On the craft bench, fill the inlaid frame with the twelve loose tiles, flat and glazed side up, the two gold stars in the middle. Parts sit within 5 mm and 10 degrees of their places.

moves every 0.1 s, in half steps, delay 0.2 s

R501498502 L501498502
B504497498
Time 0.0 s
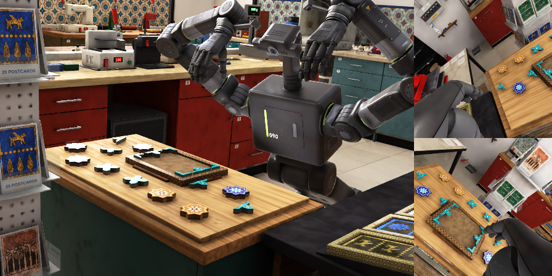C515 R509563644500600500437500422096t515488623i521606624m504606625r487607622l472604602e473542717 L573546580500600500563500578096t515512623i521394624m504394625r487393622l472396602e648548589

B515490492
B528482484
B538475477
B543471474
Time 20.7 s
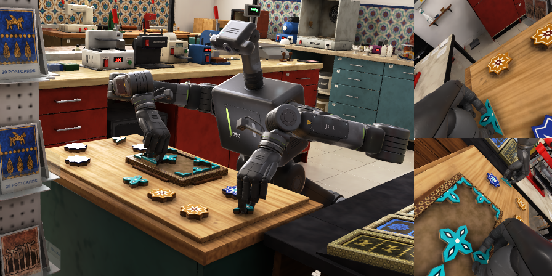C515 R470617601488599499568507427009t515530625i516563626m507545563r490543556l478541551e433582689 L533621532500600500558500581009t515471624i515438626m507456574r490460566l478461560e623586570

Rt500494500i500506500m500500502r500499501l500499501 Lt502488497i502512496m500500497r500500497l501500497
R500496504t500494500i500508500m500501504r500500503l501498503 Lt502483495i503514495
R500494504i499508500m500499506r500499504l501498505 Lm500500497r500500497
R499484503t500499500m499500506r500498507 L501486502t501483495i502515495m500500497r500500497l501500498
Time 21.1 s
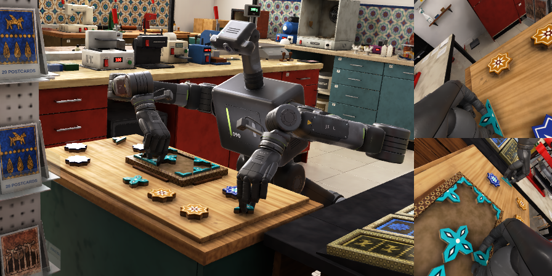C515 R471618601488599499568507427014t515526625i516566625m507545564r490542557l478541551e433582689 L533621532500600500558500581007t515470624i516441625m507456573r490460564l479461558e623586570

R500474504500502500500i499500500m499499505 L500474504500498500500t501484495m500500497l501500498
R495458515499506498500i500498500m500500502r500499504l500501503e501476509 L491452512500492500500m500500497r500500497l500500498
R484446528499512498500i500497500m500500502r500500502e495470526 L481436523500484500500m500500497r500500497l500500498
R468456552496524498500m500500502r500500502l500500503e483480557 L462440546500470500500
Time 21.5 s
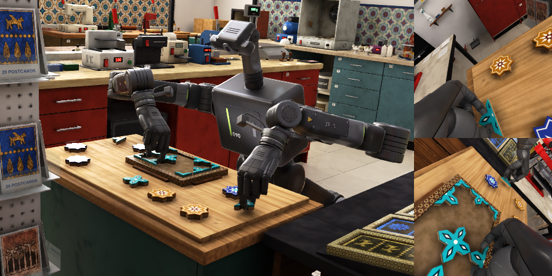C515 R471614601488599499567507426019t515524625i515572625m506545571r490540564l479539556e433581689 L533617532500600500557500582006t515469624i516440626m507456569r490460561l479461555e623585570

R457480572497534495500e474494585 L444460566499456498500i503516494m500500497r500499497l500499498e421456477
R447492587497542495500 L429478580499446498500e395450477
R441496596497546495500m500500501 L422490588500440500500t502485495m500500497l500499498e370450482
R442498598497546495500 L423498593500436500500e356450493
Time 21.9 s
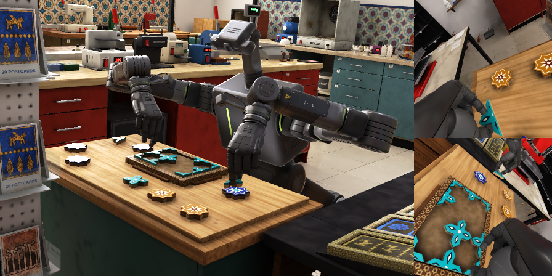C515 R463607613491600499551504414018t515524625i515570625m506544572r490540566l478539559e430577702 L523607542500600500534500594006t515469624i516440626m507456566r490459558l479460553e612578566

R443498599497548495500m500499501 L421498594500434500500m500499498r500499499l500499499
R443500599497548495500m500499501 L422498591500436500500e353410543
R442504598500548496500 L422504591500436500500e361390571
R442510598500546496500m500500501 L423500590498434501500t503484496r499498499e363404591
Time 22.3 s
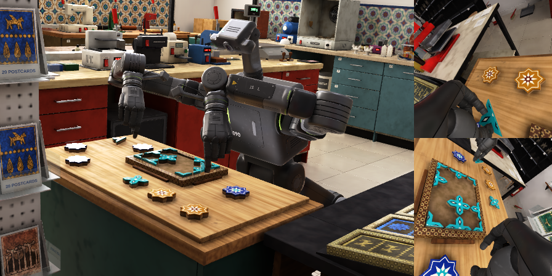C515 R450607634494600499517500401017t515524625i515570625m506544573r490540566l478539559e427578728 L506607562500600500487500599007t515469624i516440626m507455563r490459556l478459551e583567565

R446518593500546496500 L425510589500438500500e365438597
R453522582501540495500 L434512577501446502500e387466588
R464520564501532495500 L450512560501456502500e414496563
R479512538501520497500 L470508536501472502500
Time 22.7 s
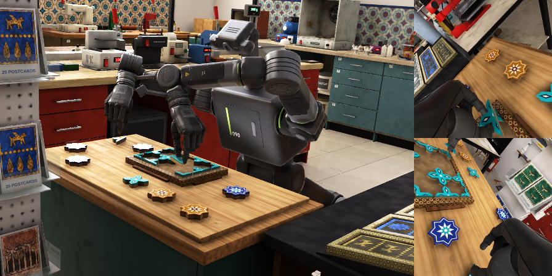C515 R438610655498600499482499402017t515524625i515570625m506543574r490540566l478539559e432583752 L489609581501600499444501583007t516470624i516440625m507455563r490457555l478459551e553547583

R491506517502508499500 L487504517501488502500
R499502505 L499502505
R501498502501502502500
L501498502500500500500
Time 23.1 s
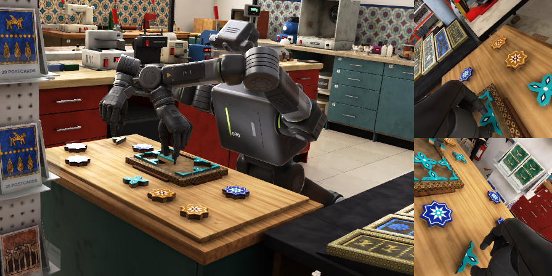C515 R433613662500600500470500405017t515524625i515570625m506543574r490540566l478539559e436586761 L483610588500600500430500571007t516470624i516440626m507455563r490457555l478459551e541547592

hold
L503498501
hold
hold
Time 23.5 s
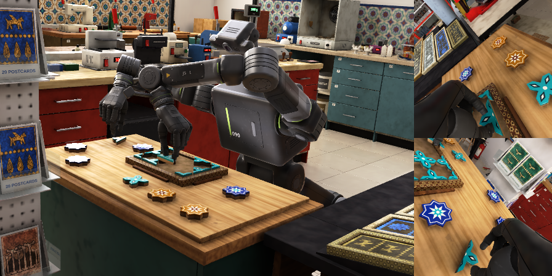C515 R433613663500600500469500405017t515524625i515570625m506543574r490540566l478539559e436586761 L483611588500600500430500571007t516470624i516440626m507455563r490457555l478459551e540547592

R503498498 L504498500
L505498497
hold
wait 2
R504506500 L503506501
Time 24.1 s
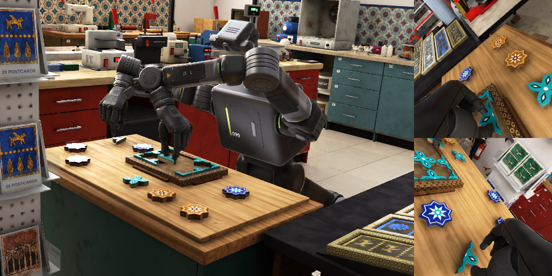C515 R433613662500600500469500405017t515524625i515570625m506543574r490540566l478539559e436586761 L483611588500600500430500571007t516470624i516440626m507455563r490457555l478459551e541547592

R504516500500498500500 L504514500
R503522501 L504522500
R502524499t500504500i500497500 L504522500t501488496i501511496
R502520499t500507500i500495500 L504518500t500496499i500504499
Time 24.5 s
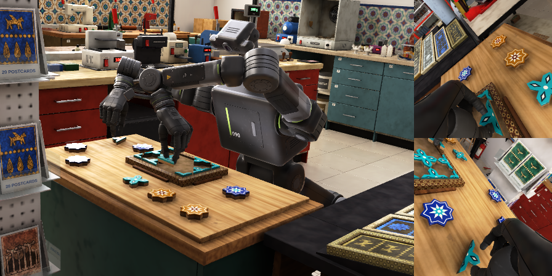C515 R434615662500600500470500405017t515524625i515570625m506543574r490540566l478539559e436586761 L483612588500600500430500571007t516470624i516440626m507455563r490457555l478459551e541548591

R504512500i500495500 L502512499t500501500i500499500
R504506500t499506500i500495500 L502506499t500501500
Rt499506500i500495500 L503502501t500502500i500498500
Rt500506500i501494500 Lt500502500i500498500
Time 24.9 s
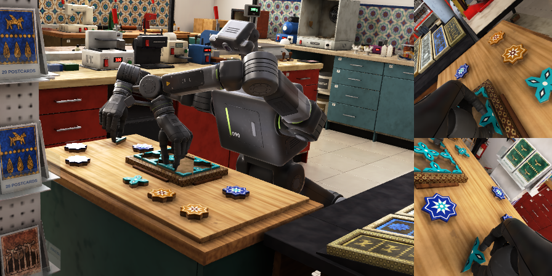C515 R434620662500600500470500405010t515530625i515566626m506543574r490540566l478539559e437588762 L484617588500600500430500571009t516471624i516439626m507455563r490457555l478459551e540550590

Rt501505498i501495498 Lt500505500i500493500m500500502r500501501l500501501
Rt501510496i501490496m500500497r500500498l501500498 L503496501t500505500i500493500m500499504r500501502l501502503
Rt502516494i502484494r500500497 L503492501t499503500i499495500m500501505r500502506l501502505
Rm500500497l501501497 L503484501m499500506r500501504
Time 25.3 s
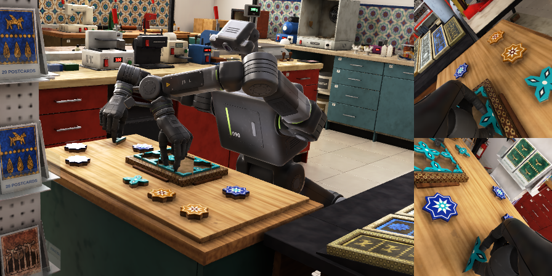C515 R434620662500600500470500405006t515532625i516563626m506544574r490540566l478539559e437588762 L484617588500600500430500571013t516473624i516436626m507455563r490457556l478459551e540550590

R503496501m500500497r500500497 L502474499m499501505r500501507
R503488501m500500497r500500497l501500498 L500458496500508500500r500501505l500500502
R504474500m500500497r500500497l500500498 L494448490502520499500t500501500i500498500m500500502
R514452492500494500500m500500497r500500497l500500498 L485460483500540500500t500506500i500493500m500500502r500500502l500500502e514482503
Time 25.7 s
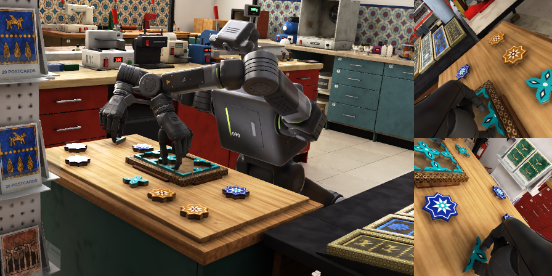C515 R434620662500600500470500405005t515533624i515562625m506544570r490540562l479540556e437588762 L483613588500600500430500571019t515477624i515431626m506455570r490459563l479461556e541548591

R528436481500486500500 L478480476501556502500e520486495
R554442461500472500500m500500497r500501497l500501498 L474492469500570500500l501500502
R577460442500458500500 L471496466500576500500m500501501
R594480427500448500500m500500497l500501498e471474417 L469500467501578502500
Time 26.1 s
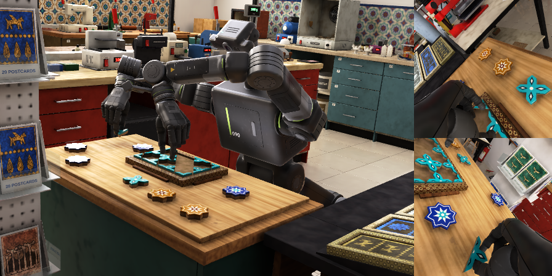C515 R436612660500600500475500403005t515533624i515562625m507544567r490540559l479540554e435585759 L480607584500600500452500588025t515481625i515425626m506455572r490460566l478461558e544545591

R604492421500442500500r500501498e474474402 L469500467499578503500m500501501
R608498419500440500500e477482388 L471500466499578503500m500500501e540516465
R610500418500440500500m500501499r499501499l500501499e483488378 L469504467498578501500e537522464
R608506419499440498500e493494371 L469512467500578500500e536534460
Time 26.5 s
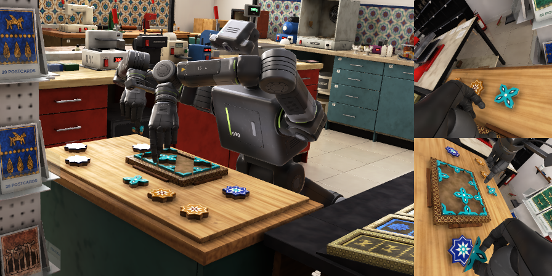C515 R455607645500600500512500401005t515533624i515562625m507544564r490541557l478541552e429579741 L473607577500600500508500600027t515482624i515424626m506456574r490460566l479461559e552547584

R605512423499442498500 L470520469501576502500e531546458
R593512433499450498500 L476522472501564502500e525546464
R575512446500460500500 L479520477499552503500e512540474
R548508467498476501500 L487512487499534503500
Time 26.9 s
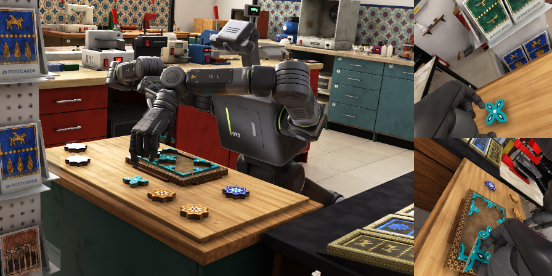C515 R478608628500600500554500416005t515533624i515562625m507545563r490542556l478542551e428577714 L466609570501600500561499579028t515483624i515423626m506456574r490460566l479461559e559554576

R524504486497488499500 L495508496501518502500
R508498498
L499500503500502500500
R499498503500500500500
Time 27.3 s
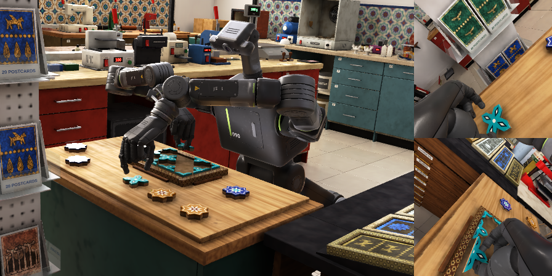C515 R490611619500600500571500429005t515533624i515562625m507545563r490542556l478542551e430579698 L463613566500600500581500559028t515483624i515423626m506456574r490460566l479461559e562560572

hold
hold
hold
hold
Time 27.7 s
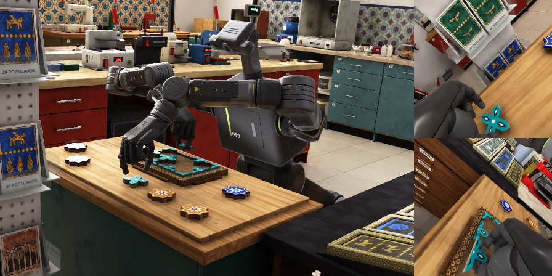C515 R489611619500600500571500429005t515533624i515562625m507545563r490542556l478542551e430579699 L462613566500600500581500559028t515483624i515423626m506456574r490460566l479461559e562560572

R499498503 L500496504
hold
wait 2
R501506502 L501506502
R502516503 L501516502
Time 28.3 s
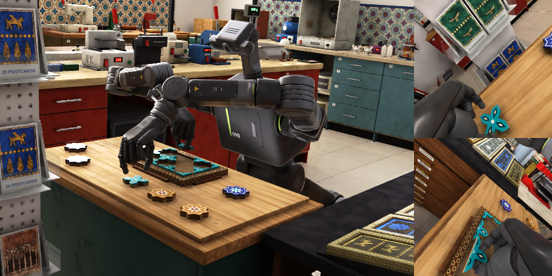C515 R489611620500600500571500429005t515533624i515562625m507545563r490542556l478542551e430579699 L462613567500600500581500559028t515483624i515423626m506456574r490460566l479461559e561560572

R502524503 L502526499
R501524502500498500500t501512497i502489497r500501500 L502526499t500497500i500504500
R501520502t500504499i500496499 L501522502t500495500i500506500
R503514501t500499500i500501500r500499500 L502514503t500495500i500506500
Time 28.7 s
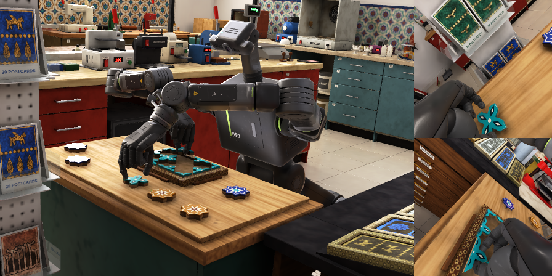C515 R489615620500600500571500429006t515533624i515562625m507545563r490542556l478542551e430581699 L462617566500600500581500559027t515482624i515423626m506456574r490460566l479461559e561561571

Rt500499500i500501500r500499500 Lt500495500i500507500
R501500502t500498500i500502500 L501500502t500496500i500507500
R501498502t500498500i500502500 Lt500496500i500502500
Rt500493500i500505500m500500502r500500501l500499501 Lt501495499i501507498m500500499
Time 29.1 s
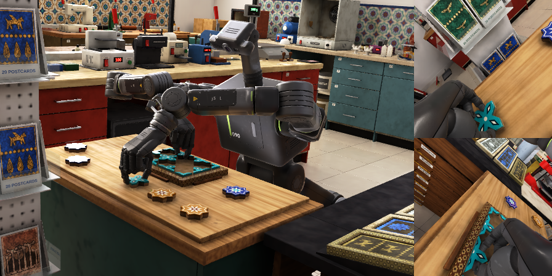C515 R489618620500600500571500430008t515531625i515564625m507545563r490542556l478542551e429583699 L462620566500600500581500559019t515477625i515430626m506456574r490460566l479461559e561563571

Rm500500504r500499504l501497503 Lt501489497i501512496m500500497r500500497l500500498
R501494502m500500506l500499504 Lt501484496i502518495
R501484502m500500506r500499507l501498504 L501488502i502516496m500500497r500500497l501500497
R499474503500502500500m500499504l501499505 L504474502t501483496m500500497r500500497
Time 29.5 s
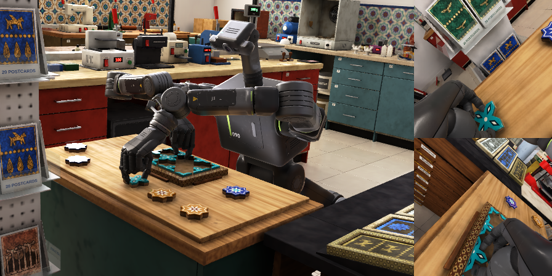C515 R489618620500600500571500430017t515525625i515569625m507545566r490541558l478540553e429583699 L462620566500600500581500559017t515477624i515433625m506456572r490459565l479461558e561563571

R490458511500506500500m500500502r500500504l501499504 L510452508500504500500m500500497l501499498e510480506
R476448522500514500500t500498500i500502500m500500502r500500502 L518436519500510500500m500500497r500500497l500500498e524474504
R450458541500526500500t500492500i500507500r500500502l500500502 L537440538498520501500e540480497
R427486558500536500500t500487500i500512500m499500502 L553464554500530500500m500500497r500500497l500500498e552492490
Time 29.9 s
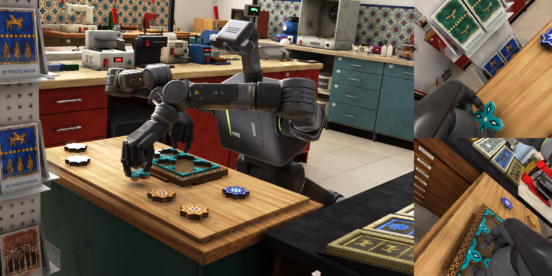C515 R487609622500600500567500426018t515524625i515570625m507544571r490540565l479539558e429578703 L464611568500600500583500556016t515476624i515433626m506456568r490460561l479460555e564559571

R410504568500542500500t500485500i500514500m499499503 L562480565500538500500e565502484
R406518573500546500500m500499502 L572494574500544500500m500500497r500499497l501499498e569512482
R418522565500542500500 L576506576502544499500e562514486
R433522552501534502500 L573510575502542499500e558516488
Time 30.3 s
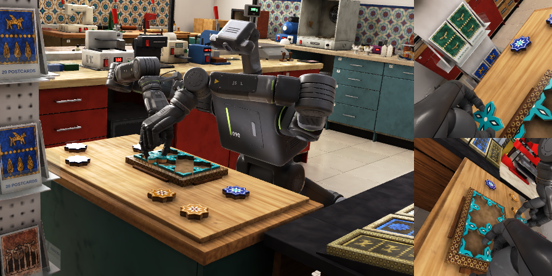C515 R471609634500600500546499411038t515510625i515584626m506544574r490540566l479539560e427579720 L475607579500600499593501536016t515476624i515433626m506456566r490460559l479460553e573558569

R457514533503522501500 L564512564502538499500m500499498r500499499l500499499e549520489
R479508515503510501500 L551514551502530499500e536522490
R494502506 L533510532502520499500e519512496
L517504518502510499500r499499499l500499499
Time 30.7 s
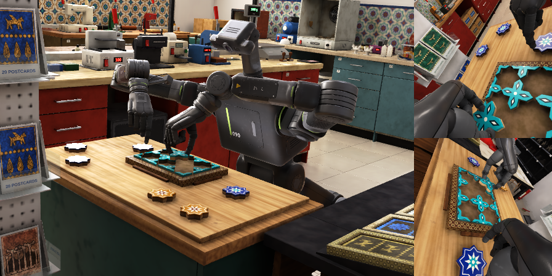C515 R458613643501600500525500403043t515507625i515586626m506543574r490540566l479539560e428583738 L489609594500600499600500507017t515476624i515433626m506455563r490459557l479459552e586561567

R501496502498500501500 L507500508
hold
L503498501
hold
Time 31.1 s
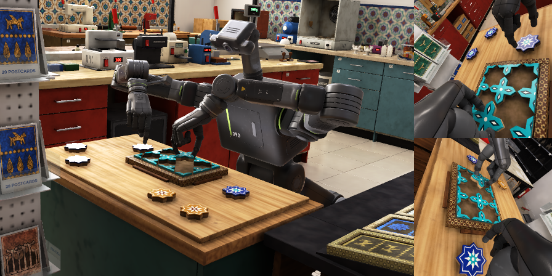C515 R457613644500600500525500403043t515507625i515586626m506543574r490540566l479539560e428583739 L492611598500600500600500500017t515476624i515433626m506455562r490458556l478458551e590563566

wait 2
R502506499 L501506502
R502516499 L500514500
R503524501 L500522500
R503526501t500502500i500498500 L501524502498498501500t501488497i501512497
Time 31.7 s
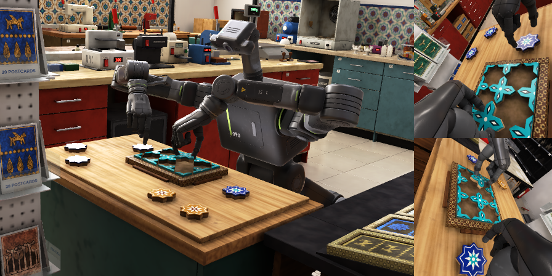C515 R458614643500600500525500403043t515507625i515586626m506543574r490540566l479539560e428583739 L493612598500600500600500500017t515476624i515433626m506455562r490458556l478458551e590563566

R503520501t500504500i500496500 L501520502t500496499i500504499
R501512502i500496500 L502512499t500501500i500499500
R501506502t500503500i500495500 L503506501t500501500i501499500
Rt500503500i500495500 Lt500502500i501498500
